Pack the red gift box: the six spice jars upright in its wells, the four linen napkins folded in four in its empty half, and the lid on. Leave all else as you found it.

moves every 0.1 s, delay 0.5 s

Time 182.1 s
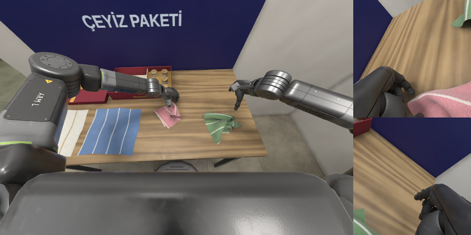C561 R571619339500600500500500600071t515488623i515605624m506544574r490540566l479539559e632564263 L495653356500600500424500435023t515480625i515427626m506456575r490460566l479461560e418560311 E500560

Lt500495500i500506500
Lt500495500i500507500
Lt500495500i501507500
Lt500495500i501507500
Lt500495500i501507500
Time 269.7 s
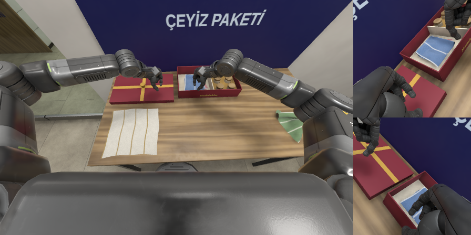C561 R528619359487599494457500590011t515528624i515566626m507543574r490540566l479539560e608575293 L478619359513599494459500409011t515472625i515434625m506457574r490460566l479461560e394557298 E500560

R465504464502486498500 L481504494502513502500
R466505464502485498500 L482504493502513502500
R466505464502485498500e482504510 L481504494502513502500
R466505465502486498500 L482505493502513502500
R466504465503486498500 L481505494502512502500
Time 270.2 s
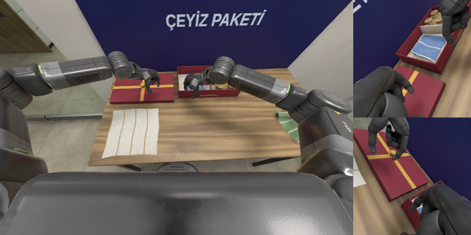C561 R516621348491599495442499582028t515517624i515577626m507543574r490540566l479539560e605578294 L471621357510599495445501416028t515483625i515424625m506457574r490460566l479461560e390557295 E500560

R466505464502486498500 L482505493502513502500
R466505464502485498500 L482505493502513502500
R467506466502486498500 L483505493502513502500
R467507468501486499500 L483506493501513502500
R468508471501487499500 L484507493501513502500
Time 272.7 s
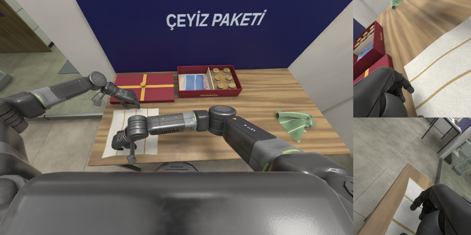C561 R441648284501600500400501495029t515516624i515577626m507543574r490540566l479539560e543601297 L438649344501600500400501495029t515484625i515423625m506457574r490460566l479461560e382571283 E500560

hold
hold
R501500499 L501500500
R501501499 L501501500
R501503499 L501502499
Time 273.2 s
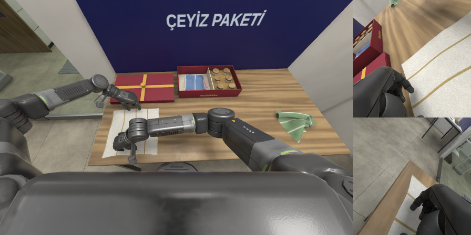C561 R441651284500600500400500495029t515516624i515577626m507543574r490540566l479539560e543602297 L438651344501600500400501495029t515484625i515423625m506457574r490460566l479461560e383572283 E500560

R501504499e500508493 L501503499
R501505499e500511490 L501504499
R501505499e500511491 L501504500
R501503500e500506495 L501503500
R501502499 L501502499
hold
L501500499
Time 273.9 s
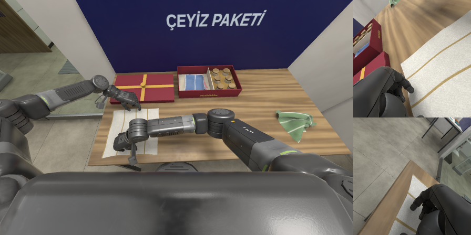C561 R441652284500600500400500494029t515516624i515577626m507543574r490540566l479539560e543603296 L438652344501600500400501495029t515484625i515423625m506457574r490460566l479461560e383573283 E500560

hold
hold
R502501500t500506500i500494500 L500500499t500493500i499505500
R503501500 L499500499
R505501500 L498500499t500493500i500505500
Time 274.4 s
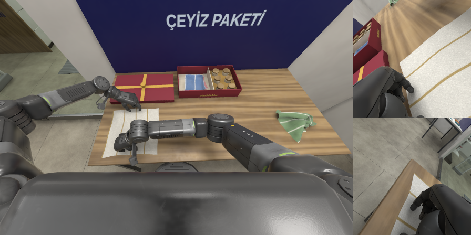C561 R441653284500600500400500495029t515516624i515577626m507543574r490540566l479539560e543606293 L438653344500600500400500495029t515484625i515423625m506457574r490460566l479461560e384573283 E500560

R505501500t500504500i500493500 L498500499t500494500i500506500
R505501500t500504500i500493500 L498500499t500494500
R505501500t500504500i500493499 L498500499i500506500
R505501500t500504500i500492499 L498500499t500494500i500506500
R504501500t500504500i501493500 L498500499t500494500i500506500
R504500500t500504500 L498500499t501494500i501506500
R504501500t500504500i501495500 L498500499t501493500i501506500
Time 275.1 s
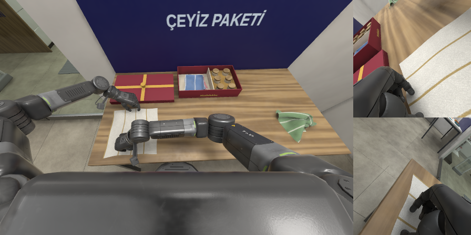C561 R442653284500600500400500494020t515523624i515571626m507543574r490540566l479539560e544606293 L437653344500600500400500495018t515477625i515430626m506457574r490460566l479461560e383573283 E500560

R504501500t500504500i501493499 L498500499t501493500i501506500
R505501500t500504500i501493499 L498500499t500493500i500506500
Rt500504500i500494500 L498500500t500493499i500507499
R504500500t500504500i500495500 L498500500t500493499i501507499
R504500500t500504500i500495500 L498500500t500493499i501507499
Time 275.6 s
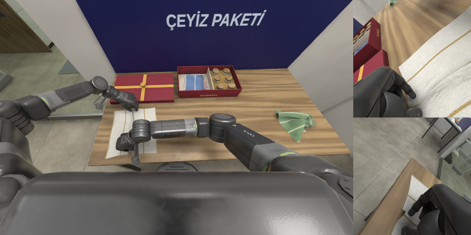C561 R443653284500600500400500495011t515528624i515564626m507543574r490540566l479539560e545607294 L435653344500600500400500495008t514470625i515437626m506457574r490460566l479461560e383573283 E500560

R505501500t500504500i501493499 L497500500t500493499
Rt500505500 L497500500i500503499
R504500499t500505500i501493498 Lt502489496i502511496m500500499r500500499l500500499
Rt501506500i501495499 L499500500t502482493i503519493m500500497r500500497l501500497
Rt501507499i501497499 L499500500t503476490i504524490
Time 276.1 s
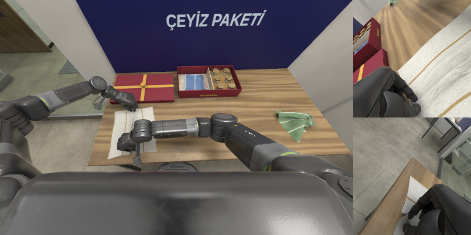C561 R444653284500600500400500495000t515535624i516556626m507543574r490540566l479539560e546607294 L434653344501600500400500495000t515462625i516445626m506457574r490460566l479461560e383573282 E500560

Rt501508499 Lm500500497r500500497l501499497
Rt501507498i501493498 Lm500500497r500500497l501500497
Rt502515495i502486495m500500498r500500498l500501498 Lm500500497r500500497l500500498
R501501499t503522491i504478491m500500497r500500497l500500497 Lm500500497r500500497l500500498
Rt503524490i504477490m500500497 Lm500500497r500500497l500500498
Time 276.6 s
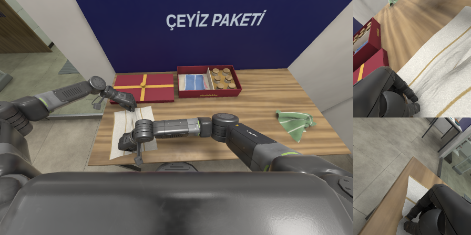C561 R445653284500600500400500495000t514538625i516553626m507543574r490540566l479539560e547607294 L433653344501600500400500495000t514461625i516446626m506457573r490460565l479461559e382573282 E500560

Rm500500497r500500497l501500497 Lm500500497l500499498
Rm500500497r500500497 Lm500500497r500499498l500499498
Ri504477490m500500497l501501498
Rm500500497r499500497l500500498 L501499500m500499498r499499499l500499499
R501498499m500500497l500500498 L501498500r499499499l500499499
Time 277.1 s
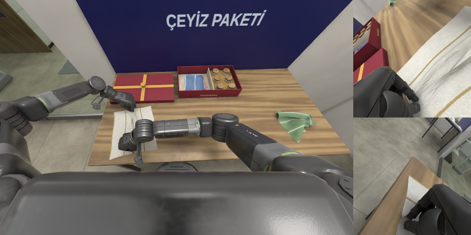C561 R445653284500600500400500495000t514539625i516553626m507543572r491540564l479539558e547607294 L433653344501600500400501495000t514461625i518446626m506457568r491460560l479461555e382573282 E500560

R501496500m500500497r500501497l500500498 L502495500m500499499
R499492500m500500497l500501498 L502492500m500499499r500499499l500499499
R498490499m500501498r500501498 L503489499r500499499
R498488499r499501499l500501499 L503488499r500498499
R499489500m500501499r499501499l500501499 L503488498e497492499
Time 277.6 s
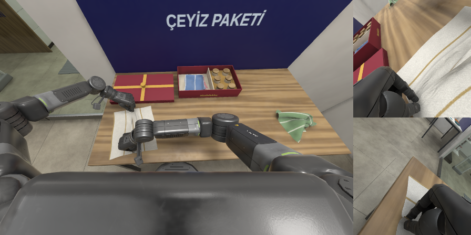C561 R445653284500600500400500495000t514539625i517552626m507544567r490540560l479540554e547607294 L433653344500600500400500495000t514461625i518446626m506456564r490460558l479459552e382573282 E500560

R499488500 L502489498
R499488500r500502499 L503489499
R498488500 L503489499
R499490500 L503489499
R499492499 L502491498
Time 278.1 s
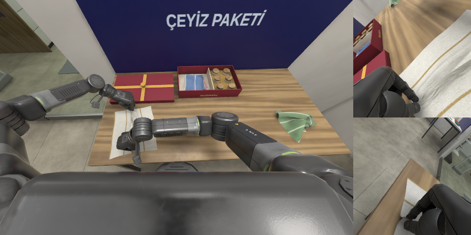C561 R445650284500600500400500495000t514539625i517552626m507544563r490541557l479541552e546605295 L434650344501600500400501495000t514460625i518446626m506455562r490458556l478458551e381572281 E500560

R500494499 L502494498
L501496499
hold
hold
hold
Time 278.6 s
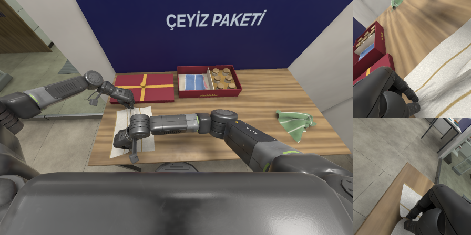C561 R444645285500600500400500495000t514539625i517552626m507545563r490543556l478541551e545603296 L435645344500600500400500495000t514460625i518446626m506455562r490457556l478458551e380569281 E500560

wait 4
R501495499 L502495499
R501490499 L503490499
R500484499 L505484500
R499480499 L506480499
R499477498 L507477499
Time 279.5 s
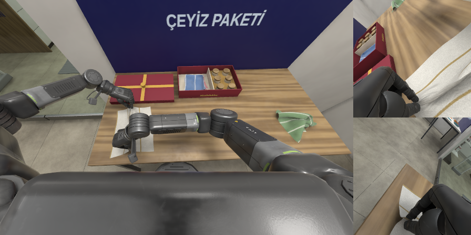C561 R443643285500600500400500495000t514539625i517552626m507545563r490543556l478541551e545603296 L435643343500600500400500495000t514460625i518446626m506455562r490457556l478458551e380568281 E500560

R499477498e495483511 L507477499
R499478499e495477515 L507477500
R500478500e496478514 L506478499
R500478499e496478512 L505478499
R500477499e496476512 L504478499
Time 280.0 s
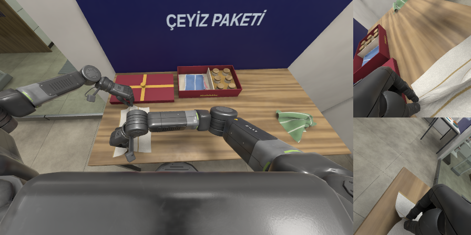C561 R443637285500600500400500495000t514539625i517552626m507545563r490543556l478541551e544601298 L436637343500600500400500495000t514460625i518446626m506455562r490457556l478458551e379566280 E500560

R501477498e496477511 L504477500
R501478499e497478510 L503478499
R501481499e497479509 L503481499
R501486499e498482507 L502486499
R501493499e499490504 L502492499
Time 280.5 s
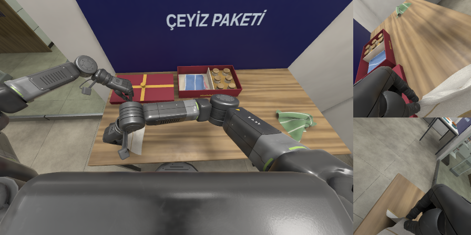C561 R442626284500600500400500495000t514539625i517552626m507545563r490543556l478541551e542592304 L439627343500600500400500495000t514460625i518446626m506455562r490457556l478458551e378563280 E500560

hold
hold
hold
hold
hold
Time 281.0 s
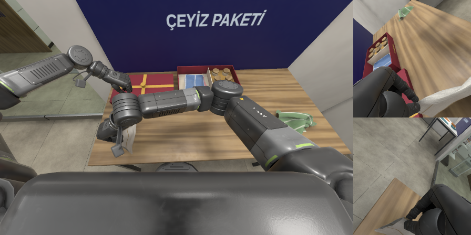C561 R442618284500600500400500495000t514539625i517552626m507545563r490543556l478541551e541581309 L440618343500600500400500495000t514460625i518446626m506455562r490457556l478458551e378559280 E500560

hold
hold
hold
hold
hold
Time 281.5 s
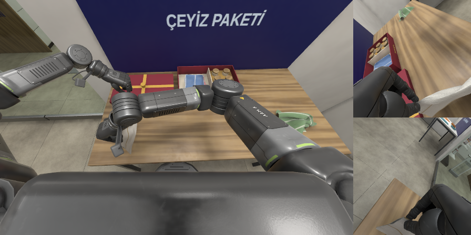C561 R442617284500600500400500495000t514539625i517552626m507545563r490543556l478541551e541580309 L440618343500600500400500495000t514460625i518446626m506455562r490457556l478458551e378559280 E500560

hold
hold
hold
R502499499 L502499499
R504500498 L504500500
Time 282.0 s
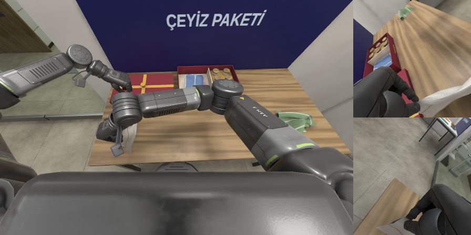C561 R442618284500600500400500495000t514539625i517552626m507545563r490543556l478541551e541580309 L440618343500600500400500495000t514460625i518446626m506455562r490457556l478458551e378559280 E500560

R506501498 L506501501
R506502497 L506501501
R506502498 L506501500
R505502497 L504500500
L503500499
hold
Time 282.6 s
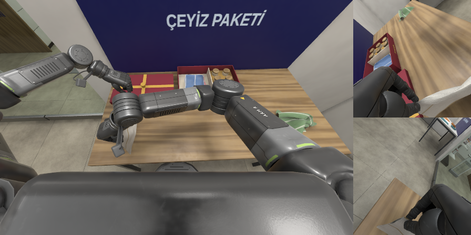C561 R443618284500600500400500495000t514539625i517552626m507545563r490543556l478541551e542580309 L441618344500600500400500495000t514460625i518446626m506455562r490457556l478458551e378559280 E500560

hold
hold
hold
hold
hold
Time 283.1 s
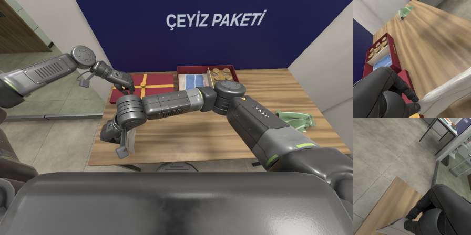C561 R445619284500600500400500495000t514539625i517552626m507545563r490543556l478541551e543581309 L442619344500600500400500495000t514460625i518446626m506455562r490457556l478458551e379560281 E500560

hold
hold
hold
hold
hold
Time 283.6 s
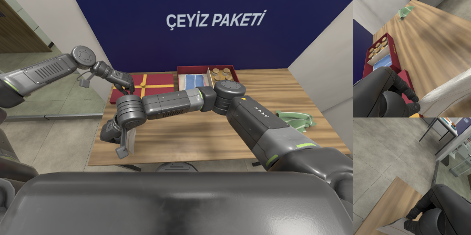C561 R445619284500600500400500495000t514539625i517552626m507545563r490543556l478541551e543581309 L443619344500600500400500495000t514460625i518446626m506455562r490457556l478458551e379560281 E500560

R504502499 L504502500
R508505499 L508505500e503500504
R514510500 L514510499e505500507
R517513500 L517512499e505503506
R519515499 L519514499
R519514499 L519514499
R519513499 L519513499
R520512499 L520513499
R520512499 L521511500
R521512499 L521511500
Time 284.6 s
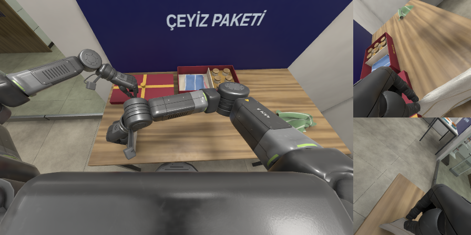C561 R450624284500600500400500495000t514539625i517552626m507545563r490543556l478541551e550584309 L448624344500600500400500494000t514460625i518446626m506455562r490457556l478458551e381561285 E500560

R520513499 L520512499
R519513499 L519513499
R517513500 L517513499
R516514500 L516514499e510504509
R515515499 L515514499
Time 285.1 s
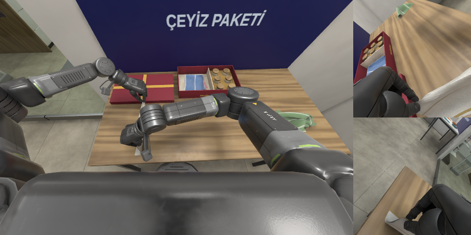C561 R459630284500600500400500495000t514539625i517552626m507545563r490543556l478541551e558587308 L456630344500600500400500495000t514460625i518446626m506455562r490457556l478458551e385564288 E500560

R515515499 L515514500
R515514499 L515515499
R515515499 L514515499
R513513500 L513512499501500500500
R511511499 L511511499
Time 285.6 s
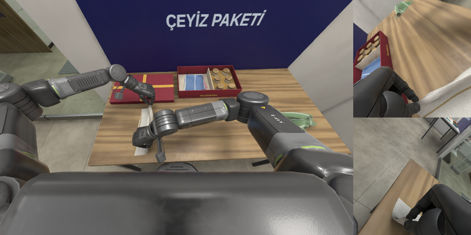C561 R467637284500600500400500495000t514539625i517552626m507545563r490543556l478541551e567590305 L465637344500600500400500495000t514460625i518446626m506455562r490457556l478458551e390568293 E500560

R510510499 L510510500
R510511499 L510510500
R510510500 L510510499
R509510499 L510509499
R508508499 L507507499
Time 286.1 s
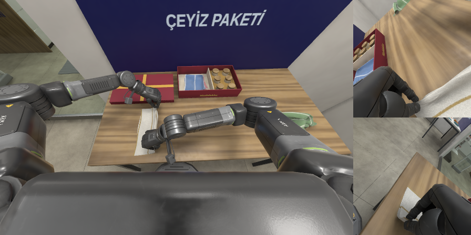C561 R474645284500600500400500495000t514539625i517552626m507545563r490543556l478541551e576594301 L472645344500600500400500495000t514460625i518446626m506455562r490457556l478458551e395572296 E500560

R506506499 L505505499
L503503499
hold
hold
hold
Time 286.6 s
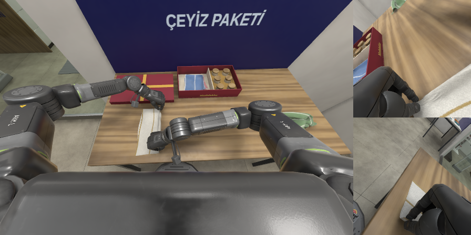C561 R478650284500600500400500495000t514539625i517552626m507545563r490543556l478541551e579595299 L476650345500600500400500495000t514460625i518446626m506455562r490457556l478458551e399575298 E500560

Ri504478490 Lt503477491i503522490
Rt502515494i502487494m500500502r500499502l500499501 Lt502486494i501514494m500501503r500501502l500501501
Rt501499498i499505500m500499506r500499504l501499505 Lt501502498i499498498m500502507r500501504l501502505
Rt500487499i498517500m500497509r500497507l501497506 Lt502513499i499484500m500501510r500503507l501502507
R501500499t501485500i499516500m500499505r500498507l501499506 Lt502515500i499485499m500500505r500502507l501502506
Ri499512499m500500502r500499505 Li499488500m500500502r500501505l500501504
Ri500503499m500500502r500500502l500500503 Lm500500502
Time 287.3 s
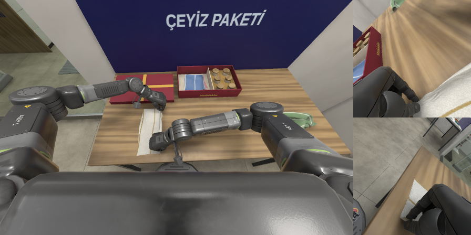C561 R480652284500600500400500495000t515539625i517552626m507545563r490543556l478541551e581596299 L478652345500600500400500495000t514460625i517446626m506455562r490457556l478458551e400576298 E500560

Rt500499500m500500502r500500502 Lt500501500i499500500r500500502l500500501
Rm500500502l500500501 Li500501500m500500502
Rm499501502
Lm500500501
hold
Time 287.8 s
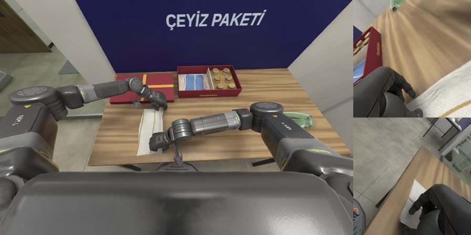C561 R480652284500600500400500495014t515526624i515568626m507543570r490540564l479539558e581596298 L478652345500600500400500495015t516474624i515432625m506456571r490460564l479461558e400576298 E500560

Rm500500501
hold
R501498499
R501496499 L501496499
R501493499e501494504 L502493499
R502489499 L502488499
R502486499 L502486499
R503485500 L502485499
R503485501500501500500 L500485498e496488501
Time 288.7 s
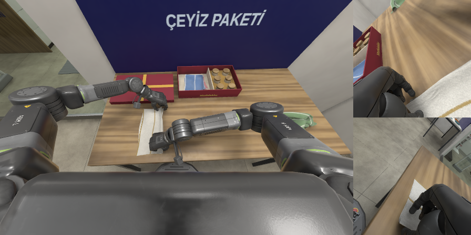C561 R480652284500600500400500495016t515525624i515569625m506543574r490540566l479539560e581596298 L478652345500600500400500495016t516475624i515432625m506457574r490460566l478461559e400576298 E500560

R504486502499504501500 L495485497499497500500e492488498
R504487504498508501500 L490485495498493500500
R505488505497512501500 L482488492497489499500
R505489506497515501500 L477489490497486499500
R505490507497517501500 L473491489496485499500
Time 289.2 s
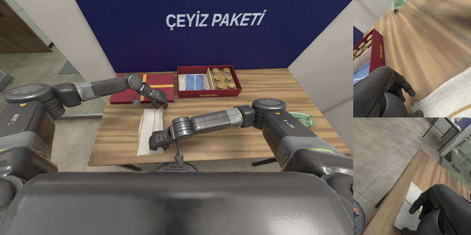C561 R481647284500600500400500495016t515525624i515569625m506543574r490540566l479539560e581593300 L478647345500600500400500495016t516475624i515432625m506457574r490460566l478461559e399573298 E500560

R505491508497517501500 L473490489496485499500
R505491508497517501500 L472491489496486499500
R505491508497517501500 L473491489497486499500
R505492508496517501500 L473491489497485499500e479487476
R505493509496517501500 L473490488497485499500
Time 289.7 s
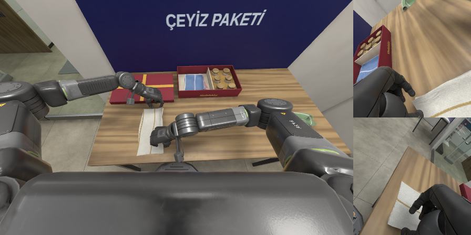C561 R482641286498600497401499510016t515525624i515569625m506543574r490540566l479539560e585592299 L471641342501600497402501481016t516475624i515432625m506457574r490460566l478461559e391568294 E500560

R505493510497517501500 L475491488496485498500
R504494510497517501500 L479493486496485498500
R504495511498517502500 L484496486497485498500
R503496512498517502500 L489498487498484498500
R503498513498517503500e499505496 L493499487498483498500
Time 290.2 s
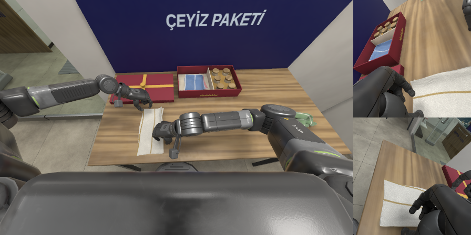C561 R485637291495599491408499539016t515525624i515569625m506543574r490540566l479539560e588596295 L458637336505600492410501457016t516475624i515432625m506457574r490460566l478461559e380563282 E500560

R501499514498516503500e498506497 L495499486498483498500
R501500515498516503500e496508495 L496500486498483497500
R500500515498517503500e494510494 L496501485498483497500
R500500515499517503500 L496500485498483497500
R501500514499517503500 L496500485498483497500
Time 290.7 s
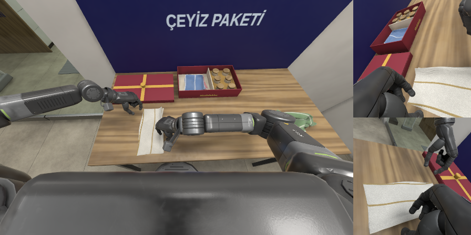C561 R486635296489599488424499565016t515525624i515569625m506543574r490540566l479539560e589600292 L448634330511599489425501434016t516475624i515432625m506457574r490460566l478461559e372560270 E500560

R501500515498517503500 L496500485498483497500
R500500515498517503500 L495500485498483497500
R500501515498517502500 L495501485498483497500
R500501514499517502500 L496501485498483497500
R501500512499514502500 L497500487498486498500
